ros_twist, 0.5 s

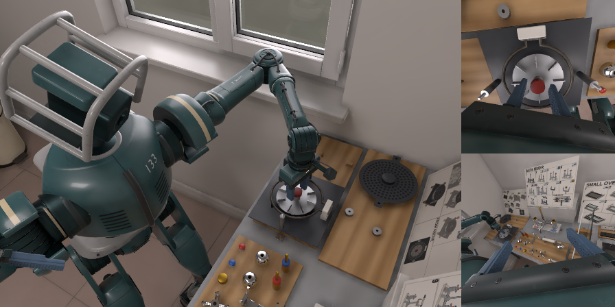R 316 -244 458, 56 68 -47, 73 -67 -10, 110. L 296 381 102, -1 1 -100, -7 -100 0, 44. Base. Camera 672 -185 994, -51 45 -74, 70 71 -6

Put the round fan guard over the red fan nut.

right_twist: {linear: {x: 0.000, y: 0.000, z: 0.000}, angular: {x: 0.00, y: 0.00, z: 0.00}}
right_gripper: {position: 0.110}
left_twist: {linear: {x: 0.030, y: 0.061, z: 0.058}, angular: {x: 0.05, y: -0.26, z: 0.13}}
left_gripper: {position: 0.044}
cmd_vel: {linear: {x: 0.000, y: 0.000}, angular: {z: 0.000}}
